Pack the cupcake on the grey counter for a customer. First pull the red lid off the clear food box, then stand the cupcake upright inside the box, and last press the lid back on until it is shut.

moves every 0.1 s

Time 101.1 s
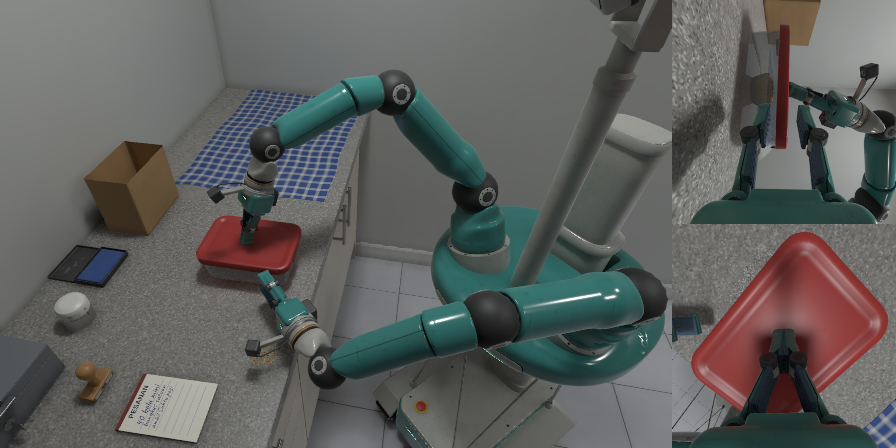C542 R448668424471594480443500582000e530598463 L463673394443500582500400500031e562645352

R501514501
hold
hold
hold
hold
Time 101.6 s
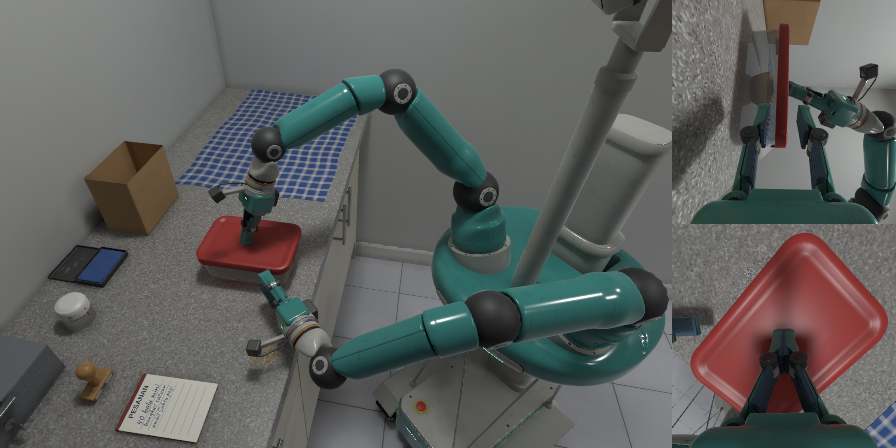C542 R448668424470593480443499582000e530598463 L463673394443500582500400500031e562645352

R495512503 L501499497500500500505
R489509505 L505498491500500500515
R478503509 L509495483
R470497511 L514490477500500499527
R467491511 L518482474
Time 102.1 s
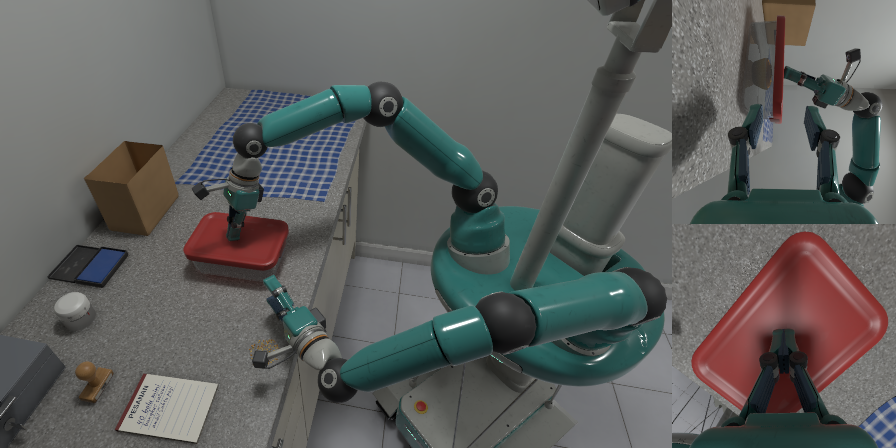C542 R438668427472594481443500582000e524604461 L468670385442500582500400500055e565639347

R471484511500500501517 L520476474500501500518
R485475514498496502500 L519474476
R501467517497491503540 L516476479500501500507
R518460518496487505540 L513481485
R530458517495485506540 L509488491
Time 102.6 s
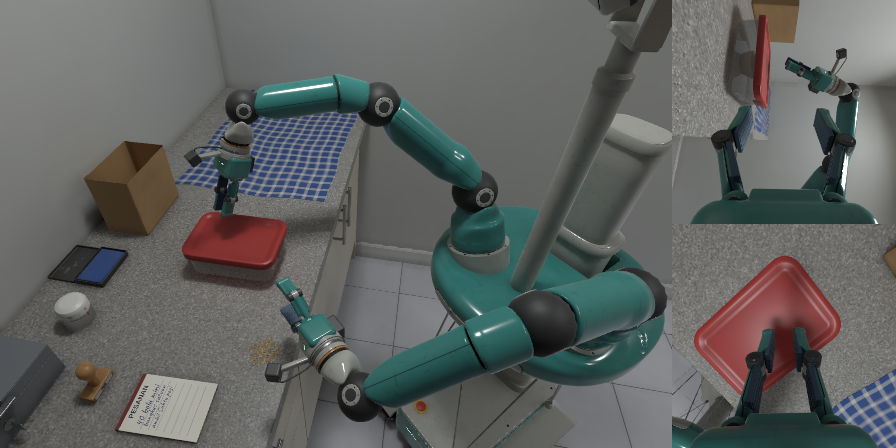C542 R437652435471591472431500572028e523606464 L476659374443500582500400500070e573628339

R532460515495485505540 L504494496
R527466514496487504535
R519476510497490503500
R513484506498493501500
R507492503499497500500
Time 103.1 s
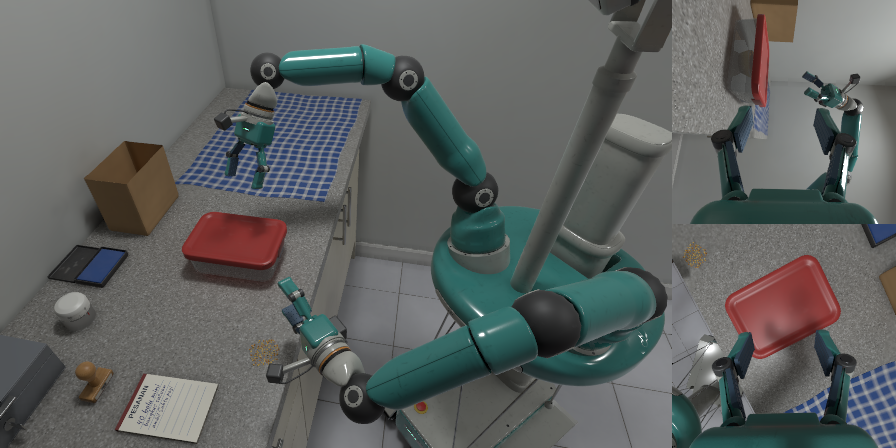C542 R448638441472587461418500558070e536595473 L477658373443500582500400500070e574628338

hold
hold
hold
hold
hold
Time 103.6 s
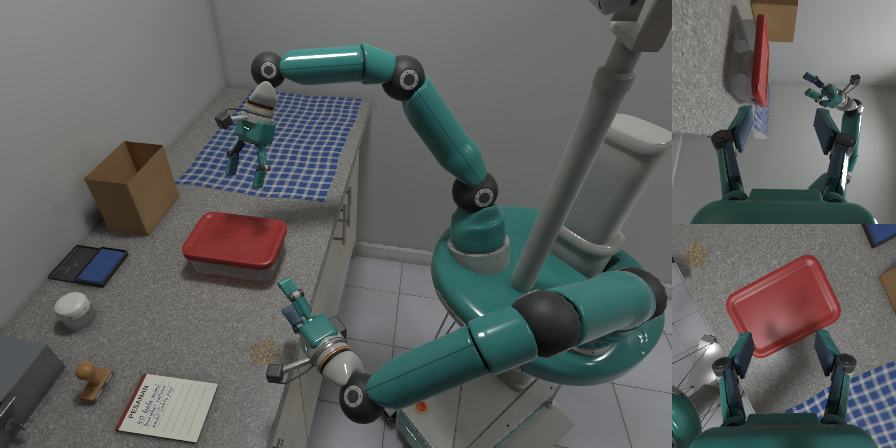C542 R448638441472587461419500558070e536595473 L477658373443500582500400500070e574628338

hold
hold
hold
hold
hold
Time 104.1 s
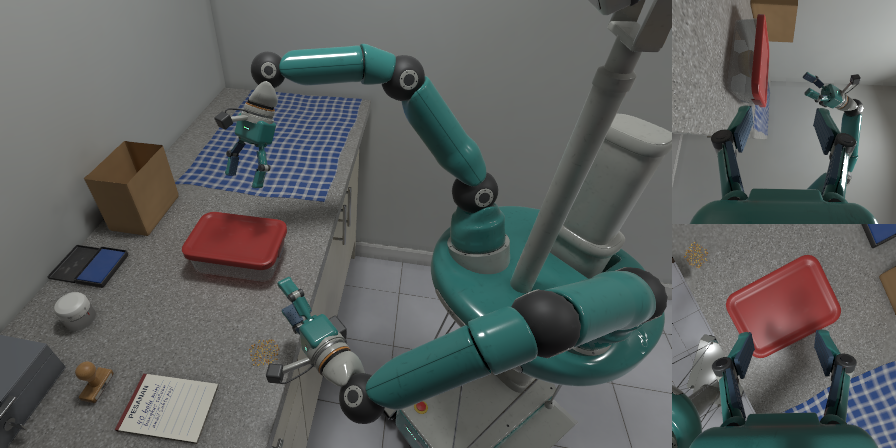C542 R448638441472588461419500558070e536595473 L477658373443500582500400500070e574628338

done
